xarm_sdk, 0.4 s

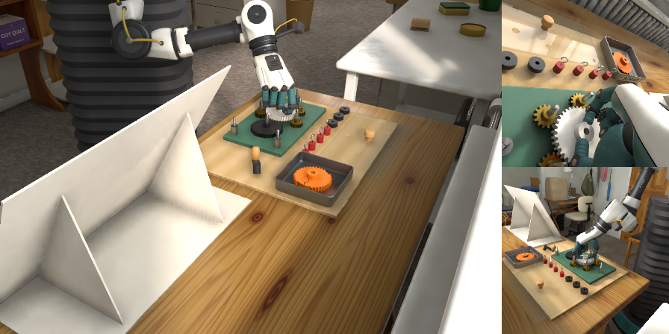R 409 -419 37, 0 0 -100, 37 -93 0, 8, tips 19 31 106, 21 63 108, 6 45 63, -10 43 56, -22 41 51. Base. Camera 305 -1421 550, 3 83 -56, 100 -3 1
arm.set_servo_cartesian([408.8, -418.6, 37.2, -179.9, -0.1, 21.8])
arm.set_gripper_position(73)
arm.move_thumb(18.7, 30.8, 106.3)
arm.move_index(20.8, 63.2, 107.9)
arm.move_middle(6.3, 44.9, 62.5)
arm.move_ring(-10.0, 43.2, 55.9)
arm.move_little(-21.6, 41.5, 50.9)
base.move(0.0, 0.0, 0.0)

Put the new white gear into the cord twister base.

arm.set_servo_cartesian([409.0, -418.5, 26.7, -179.8, -0.1, 21.8])
arm.set_gripper_position(0)
arm.move_thumb(19.4, 42.8, 100.2)
arm.move_index(21.1, 48.3, 98.9)
arm.move_middle(6.3, 44.6, 63.2)
arm.move_ring(-10.1, 43.5, 55.7)
arm.move_little(-21.1, 41.0, 51.4)
base.move(-0.1, -0.1, 0.0)
